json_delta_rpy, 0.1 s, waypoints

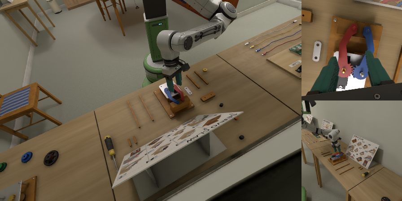R 710 -6 121, 25 6 -97, 63 -77 12, 51. Base. Camera 1150 -99 648, -58 -6 -81, 11 98 -15

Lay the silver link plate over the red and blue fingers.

{"arm": {"position": {"x": -31.8, "y": 74.1, "z": -20.0}, "rotation": {"roll": -5.4, "pitch": 12.6, "yaw": 54.5}, "grip": 0.85}, "base": {"forward": -0.1, "left": 0.1, "turn_left": 0.0}}
